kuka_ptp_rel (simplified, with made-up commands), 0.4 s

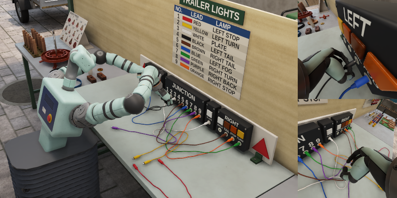R joints 152 90 -114 115 -125 108 -76, 550 -309 991, 33 30 -89, 17 -95 -26, 7, tips 14 26 90, 15 53 91, 6 37 62. L joints 125 35 -108 69 -126 92 -40, 730 106 845, 54 -22 -81, 0 -97 26, 3, tips 16 -28 90, 17 -48 92, 5 -38 53. Torso joints 98. Base. Camera -385 -1573 1918, 47 73 -50, 84 -54 0

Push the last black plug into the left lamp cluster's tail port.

R: PTP_REL {A1 -0.09, A2 -0.09, A3 0.00, A4 -0.11, A5 0.04, A6 -0.08, A7 0.01}
R: GRIP(6.8)
L: PTP_REL {A1 0.00, A2 -0.06, A3 0.02, A4 -0.71, A5 0.22, A6 -0.08, A7 -0.65}
L: GRIP(0.0)
L: SET_thumb({thumb_x 0.6, thumb_y -6.3, thumb_z -3.7})
L: SET_index({index_x 0.7, index_y 4.9, index_z -4.6})
